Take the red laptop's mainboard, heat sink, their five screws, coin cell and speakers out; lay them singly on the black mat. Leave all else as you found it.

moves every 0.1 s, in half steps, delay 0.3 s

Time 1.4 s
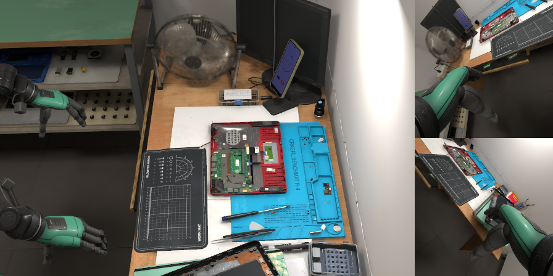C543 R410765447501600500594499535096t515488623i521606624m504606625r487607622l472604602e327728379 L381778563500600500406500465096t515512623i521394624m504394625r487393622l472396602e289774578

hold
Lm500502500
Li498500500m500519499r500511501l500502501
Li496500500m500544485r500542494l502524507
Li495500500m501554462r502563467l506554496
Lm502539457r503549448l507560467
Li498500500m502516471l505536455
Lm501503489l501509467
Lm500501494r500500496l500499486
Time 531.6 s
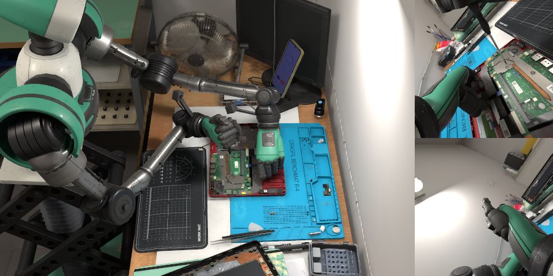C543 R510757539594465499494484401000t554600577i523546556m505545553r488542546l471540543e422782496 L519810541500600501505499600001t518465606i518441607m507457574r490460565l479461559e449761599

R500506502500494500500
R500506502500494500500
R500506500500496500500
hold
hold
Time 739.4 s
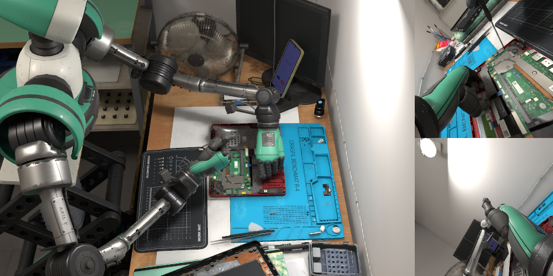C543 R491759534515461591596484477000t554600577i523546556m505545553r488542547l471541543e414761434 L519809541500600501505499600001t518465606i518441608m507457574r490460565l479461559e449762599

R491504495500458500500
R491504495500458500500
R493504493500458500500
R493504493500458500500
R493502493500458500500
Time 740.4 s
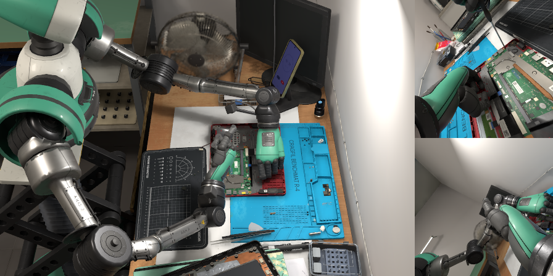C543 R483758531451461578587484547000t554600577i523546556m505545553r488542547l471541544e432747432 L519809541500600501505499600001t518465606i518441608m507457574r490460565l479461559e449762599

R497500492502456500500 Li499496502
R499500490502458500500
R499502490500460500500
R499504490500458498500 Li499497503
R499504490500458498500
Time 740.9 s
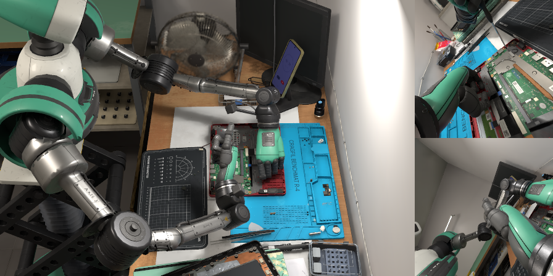C543 R481759527424460552561484577000t554600577i523546556m505545553r488542547l471541543e443747442 L519809541500600501505499600001t518465606i518441608m507456574r490460565l479461559e449762599

R499504490502460500500
R501502492502466500500
R501502494500474500500
hold
hold
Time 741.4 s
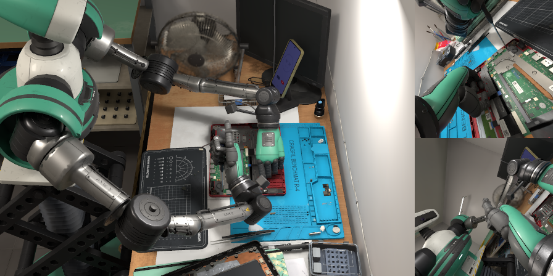C543 R480759523411461522531483594000t554600577i523547556m505545553r488542547l471541543e452747454 L519809541500600501505499600001t518465606i518441608m507456574r490460565l479461559e449762599

hold
R502494500
R502490502
R502490504500508502500 Li499497504
R501494506500520502500
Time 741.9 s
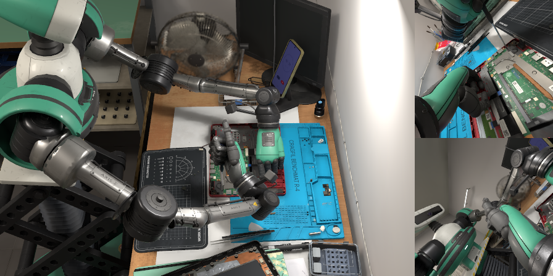C543 R480759522409461515522484596000t554600577i523546556m505545553r488542547l471541543e453747456 L519810541500600501505499600001t518465606i518441607m507456574r490460565l479461559e449762599

R501498510500538502500
R504498516500554500500
R506498520500570500500
R508498523500582502500
R512498523500588502500
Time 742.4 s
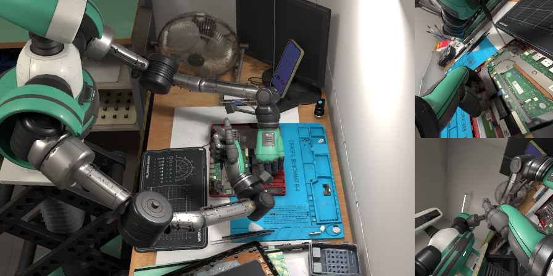C543 R480758525413460531539484590000t554600577i523546556m505545553r488542547l471541543e448746447 L519809541500600501505499600001t518465606i518441608m507457574r490460565l479461559e449762599

R514498521500590502500
R518498518500592502500
R520498516500592504500e419538478
R521498512500592504500e420556500
R521498510500592502500e416580526
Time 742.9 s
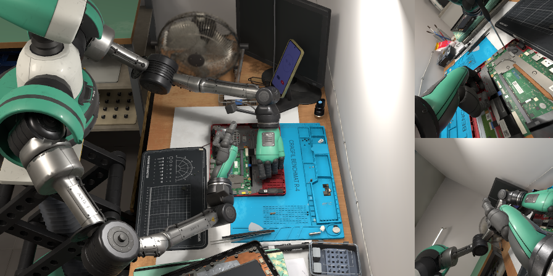C543 R484757532454460579589483542000t554600577i523546556m505545553r488542547l471541543e428750432 L519809541500600501505499600001t518465606i518441608m507457574r490460565l479461559e449762599

R523498506500592502500e413598555
R524498500500592502500
R525498493502592502500 Li499496502
R525500489502594504500
R525502485502594504500e454576643
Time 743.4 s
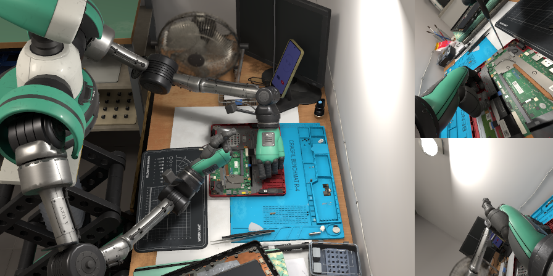C543 R492756535524459588593483467000t554600577i523546556m505545553r488542547l471541543e408769440 L519809541500600501505499600001t518465606i518441608m507457574r490460565l479461559e449762599

R522502482500594504500e477558649
R518500480500594504500e497540649 Li499497503
R516502478502590504500e527522632
R512500481502580502500e543506608
R508500483500566500500e541498590
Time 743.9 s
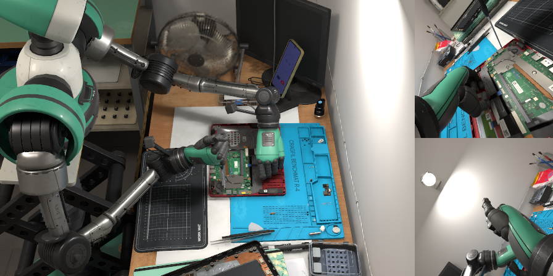C543 R500756530580459544542484411000t554600577i523546556m505545553r488542547l471541543e398787473 L519810541500600501505499600001t518465606i518441607m507456574r490460565l479461559e449762599

R505500487500550500500e529494567
R501502492502532502500e526494538
R502502498502510502500e520496504
R502504502500494500500
R500504504500488500500e502502476
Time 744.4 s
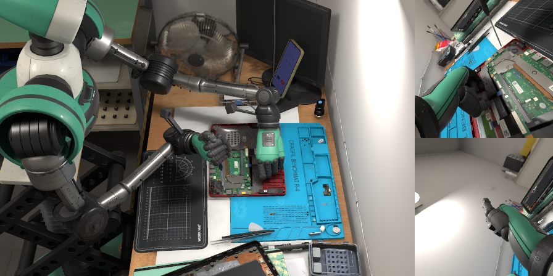C543 R502756524591459494486485402000t554600577i523546556m505545553r488542547l471541543e406787493 L519809541500600501505499600001t518465606i518441608m507456574r490460565l479461559e449762599

R498504504500486500500
R500502504
R502502502500496500500
R502500500
hold
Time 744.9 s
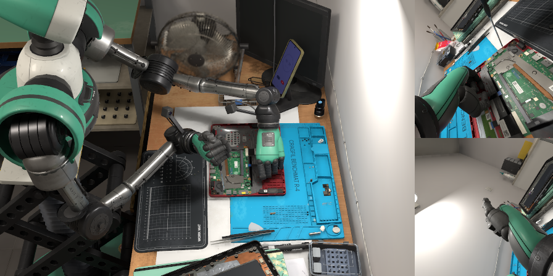C543 R502757525591460498491485401000t554600577i523546556m505545553r488542547l471541543e407787488 L519809541500600501505499600001t518465606i518441608m507456574r490460565l479461559e449762599

hold
R500502502500498500500
R498504504500494500500 Li499497504
R498506504500492500500
R500506502500492500500
R502504502500494500500
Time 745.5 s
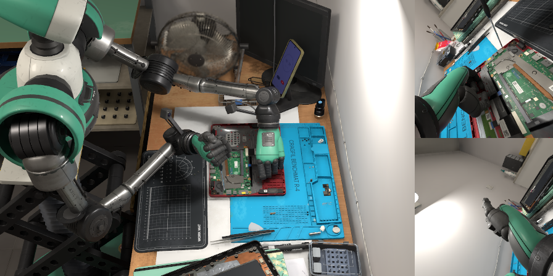C543 R502757525591459500493485401000t554600577i523546556m505545553r488542547l471541543e407787488 L519809541500600501505499600001t518465606i518441608m507456574r490460565l479461559e449762599

R502504502500494500500
R500502502500494500500
R500504500 Li499497503
hold
hold
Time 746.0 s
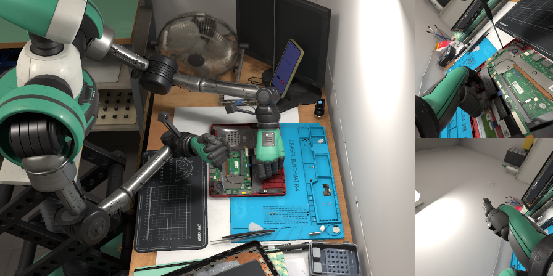C543 R501758526591459505499485401000t554600577i523546556m505545553r488542547l471541543e406787485 L519809541500600501505499600001t518465606i518441608m507457574r490460565l479461559e449762599

R502498500
R502494500
R502492498500506500500
R502494496500514500500 Li499496502
R502498496500518500500
R502498496500516500500
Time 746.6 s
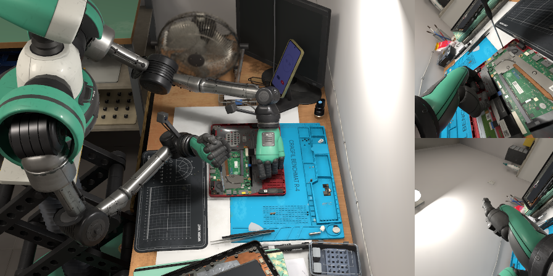C543 R501758526591459506500485401000t554600577i523546556m505545553r488542547l471541543e406787485 L519809541500600501505499600001t518465606i518442608m507457574r490460565l479461559e449762599

R502500498500506500500
R502502500500496500500
R500504502500492500500
R500502502500492500500 Li499497503
R500504502500492500500
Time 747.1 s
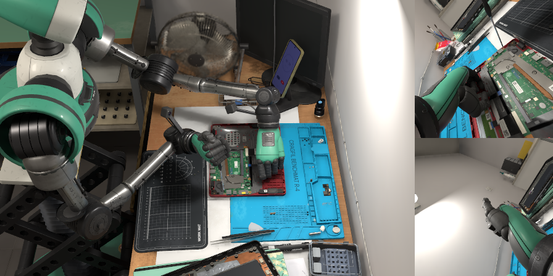C543 R501757525591459497490485402000t554600577i523546556m505545553r488542547l471541543e407787489 L519809541500600501505499600001t518465606i518441608m507456574r490460565l479461559e449762599

R500504502500492500500
R500504502500494500500
R500504500500494500500
R500504500500494502500
hold
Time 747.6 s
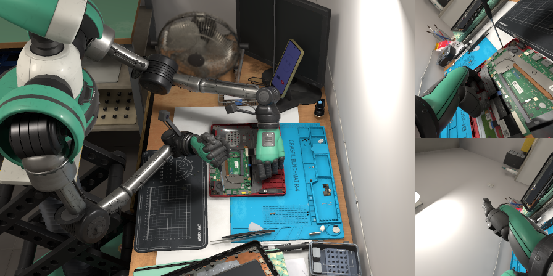C543 R501758525591459503497485401000t554600577i523546556m505545553r488542547l471541543e406787486 L519809541500600501505499600001t518465606i518441608m507457574r490460565l479461559e449762599

R502502502500498500500
hold
hold
R500502500
hold
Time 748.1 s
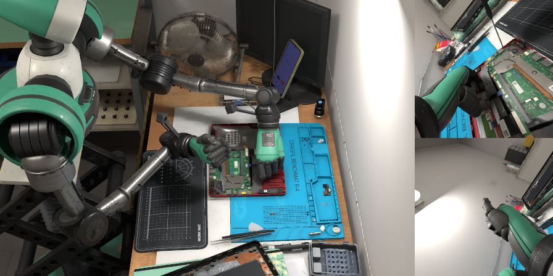C543 R501758526591459506500485401000t554600577i523546556m505545553r488542547l471541543e405787485 L519809541500600501505499600001t518465606i518441608m507457574r490460565l479461559e449762599

R502504500
R504504500500498500500 Li499497504
R502502502500492500500
R500502504500482500500
R499504506500472498500 Li499497503
R497504506500464498500
R495504509502460498500
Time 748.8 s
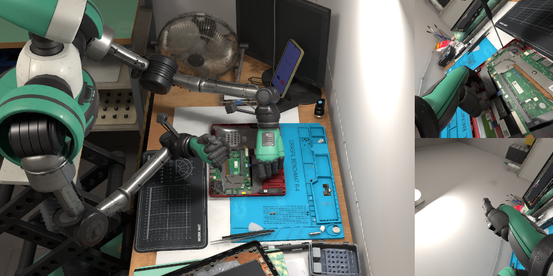C543 R501758526591460510504485401000t554600577i523546556m505545553r488542547l471541544e405787483 L519809541500600501505499600001t518465606i518441608m507457574r490460565l479461559e449762599

R495502509502458500500
R495502509500456500500
R493504507500456498500
R491504507500458498500
R491502507502458498500
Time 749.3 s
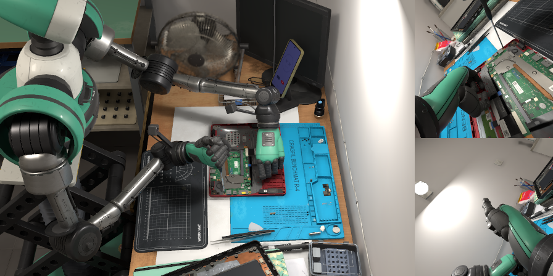C543 R500758529584460538535485407000t554600577i523546556m505545553r488542547l471541543e402785468 L519809541500600501505499600001t518465606i518441608m507457574r490460565l479461559e449762599

R493502507502458500500
R493502507502456500500
R490504505502458500500 Li499497502
R490504505502458498500
R490502503502458500500 L500512502
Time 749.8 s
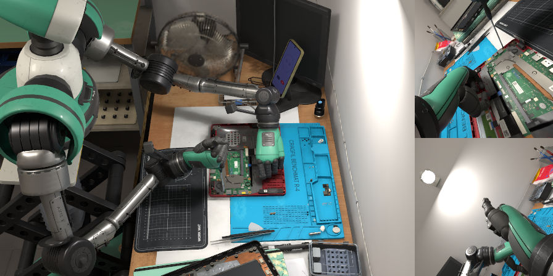C543 R497758532564460565565485426000t554600577i523546556m505545553r488542547l471541543e404778451 L519809541500600501505499600001t518465606i518441608m507457574r490460565l479461559e449762599

R490502503502456500500
R490502501502456500500
R490504501502458500500
R490504501502458500500
R492500501500460500500
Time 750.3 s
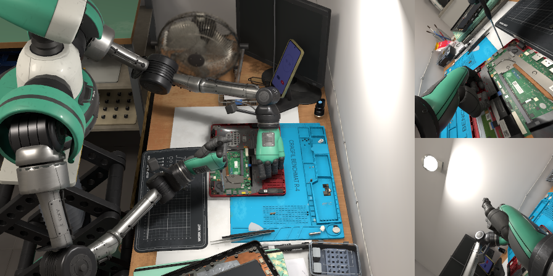C543 R493758533537460584587484454000t554600577i523546556m505545553r488542547l471541543e409768438 L519810541500600501505499600001t518465606i518441607m507457574r490460565l479461559e449762599

R494502499500466500500
R496502498500474500500
R498502498500486500500 Li499496503
hold
hold
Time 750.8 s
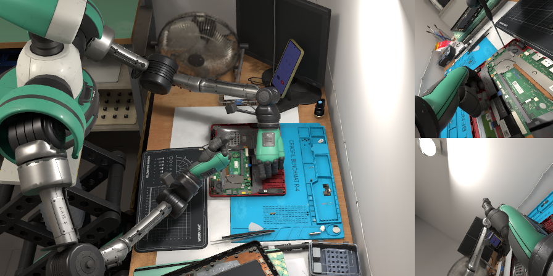C543 R489758534510459591597484483000t554600577i523546556m505545553r488542547l471541543e415760432 L519810541500600501505499600001t518465606i518441607m507457574r490460565l479461559e449762599

hold
R502494500
R504490500
R506490501500508502500 Li499496504
R511494505498518502500
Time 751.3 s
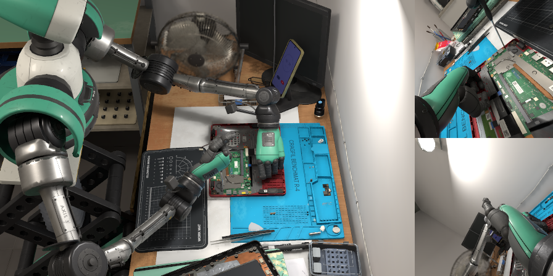C543 R489758534504460592598484489000t554600577i523546556m505545553r488542547l471541543e416758431 L519810541500600501505499600001t518465606i518441607m507457574r490460565l479461559e449762599

R513498509496534502500
R519498508496548502500
R524498504496562504500e452574561
R530498497499574506500e452582585
R531500491499580506500
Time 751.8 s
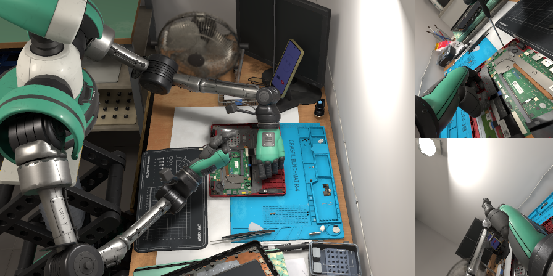C543 R491757535519461590595485473000t554600577i523546556m505545553r488542547l471541543e413761433 L519809541500600501505499600001t518465606i518441608m507457574r490460565l479461559e449762599

R531500487499582506500
R526500481500582504500
R522500480500584504500
R518500476502582502500
R516500476502580502500e521518627
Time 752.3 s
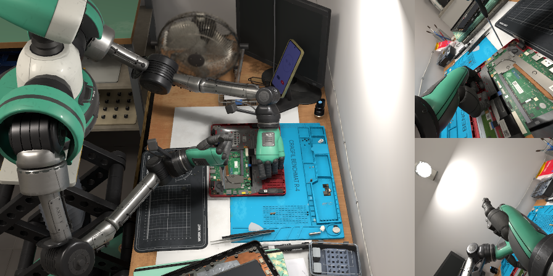C543 R501757531575465556555487418000t554600577i523546556m505545553r488542547l471541543e401783461 L519809541500600501505499600001t518465606i518441608m507457574r490460565l479461559e449762599

R510500479502570502500e529506608
R506498483500560502500e531498589
R503498488500544500500e526494562
R503500494500528500500e527494531 Li498496503
R502502498502508500500e520496500
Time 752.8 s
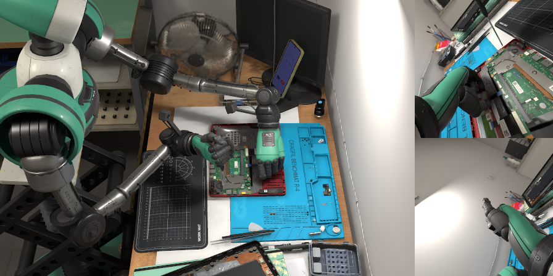C543 R504757523594466500496488401000t554600577i523546556m505545553r488542547l471541543e405787489 L519809541500600501505499600001t518465606i518441608m507457574r490460565l479461559e449762599

R502502502502494500500e512500479
R500504504500486500500
R500504504500486500500
hold
R502502502500496500500
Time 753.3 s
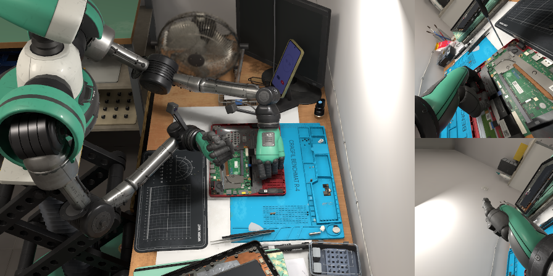C543 R504757523594466494489488401000t554600577i523546556m505545553r488542547l471541543e409787490 L519809541500600501505499600001t518465606i518441608m507457574r490460565l479461559e449762599

hold
hold
R502502500500498500500
R504504500500494500500
R502506500500492500500
R502506502500492500500
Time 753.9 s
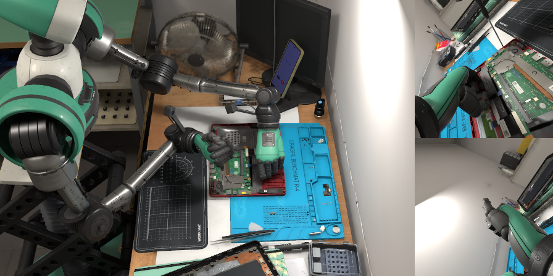C543 R504758523594465498493488401000t554600577i523546556m505545553r488542547l471541543e408787488 L519809541500600501505499600001t518465606i518441608m507457574r490460565l479461559e449762599

R500504502500494500500
R502502502500494500500
R502504502
R502504502500496500500
hold
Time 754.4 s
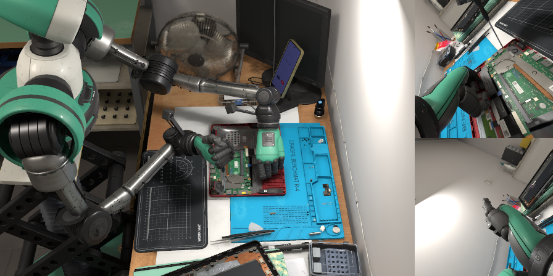C543 R505759524594465503499488401000t554600577i523546556m505545553r488542547l471541543e407787485 L519809541500600501505499600001t518465606i518441608m507457574r490460565l479461559e449762599

hold
hold
hold
R504504500500498500500
R504504502500492500500
